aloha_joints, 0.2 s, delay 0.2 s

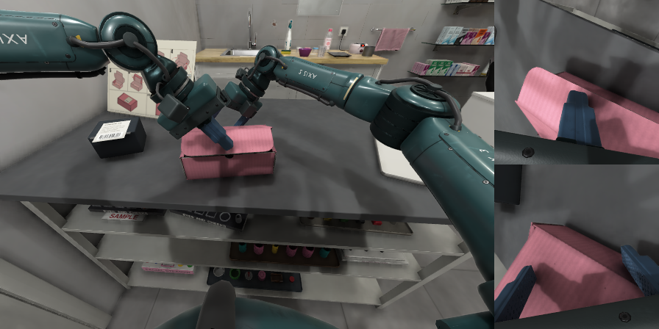R joints 98 17 -88 56 -58 70 6, 606 3 83, 6 62 -78, 51 -69 -51, 100. L joints 124 32 -108 103 -49 53 57, 435 -7 130, 7 -57 -82, 8 82 -56, 0. Torso joints 251. Camera 114 -11 330, 77 -10 -63, -12 -99 0
[2.169, 0.553, -1.883, 1.790, -0.849, 0.921, 0.994, 0.00, 1.704, 0.295, -1.544, 0.975, -1.013, 1.220, 0.111, 0.91, 0.251]

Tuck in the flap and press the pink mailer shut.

[2.198, 0.560, -1.956, 1.862, -0.972, 0.780, 1.010, 0.00, 1.705, 0.295, -1.544, 0.975, -1.013, 1.221, 0.112, 0.91, 0.252]
